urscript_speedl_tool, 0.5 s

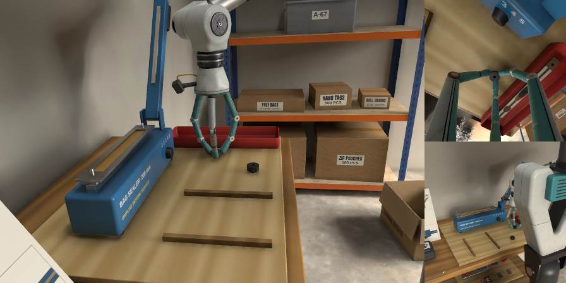R -10 321 758, 0 100 0, 6 0 100, 21, tips 0 -18 198, 13 8 199, -14 9 199. Base. Camera 349, -2 36 93, 100 6 0

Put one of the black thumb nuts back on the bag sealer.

speedl(in_tool([0.054, -0.016, -0.124, 0.00, 0.00, -0.57]), a=5)
rq_move(247)
set_thumb([0.000, 0.000, 0.000])
set_index([0.000, 0.000, 0.000])
set_middle([0.000, 0.000, 0.000])
set_base([0.000, 0.000, 0.000])
